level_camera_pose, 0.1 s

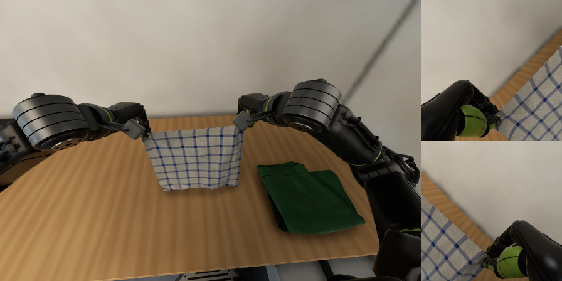R 91 301 353, -9 96 27, -31 -28 91, 0, tips 16 40 125, 20 51 126, 7 47 126, -12 47 122, -28 49 109. L -185 308 326, 4 96 26, -15 26 -95, 0, tips 16 -42 125, 23 -51 126, 6 -47 126, -12 -47 122, -27 -49 110. Base. Head -6 46. Camera 1418, 0 72 70, 100 0 0
R523575338491596527469472591000t500500500i500500500m500500500r500500500l500500500 L454577331504596526485526405000t500500500i500500500m500500500r500500500l500500500 B500500500 E500500

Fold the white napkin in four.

R522578341491596528471471591000t503533483i499481491m497491494 L453580335504596528486528405001t503468484i496520491m499509495 E501500
